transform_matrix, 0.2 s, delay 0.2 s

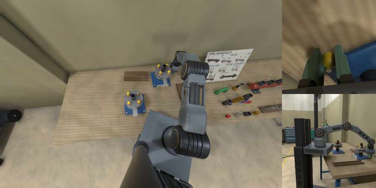R 643 125 865, -1 1 -100, -99 -16 0, 20. Base. Head 22 65. Camera -4 189 1589, 39 16 -91, 37 -93 0
matrix: 0.161 -0.987 -0.006 0.643 -0.987 -0.161 0.007 0.125 -0.008 0.004 -1.000 0.865; gripper: 0.020
base: 0.000 0.000 0.000
head: 0.384 1.135

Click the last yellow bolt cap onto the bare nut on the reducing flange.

matrix: 0.166 -0.986 -0.005 0.642 -0.986 -0.166 0.008 0.127 -0.008 0.004 -1.000 0.975; gripper: 0.000
